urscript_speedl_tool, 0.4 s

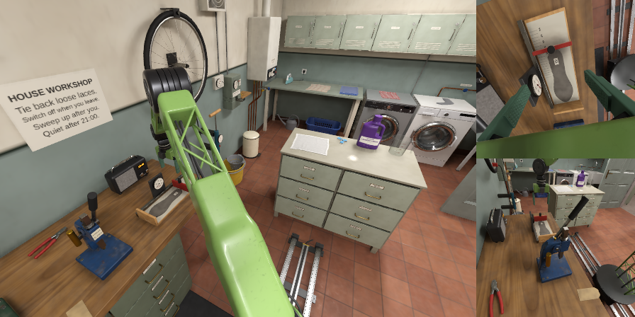R -392 706 937, 0 100 1, 89 0 -45, 104. Camera 924, 0 56 83, 100 0 0

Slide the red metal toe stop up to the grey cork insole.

speedl(in_tool([-0.006, -0.002, -0.012, 0.00, 0.00, 0.00]), a=5)
rq_move(0)
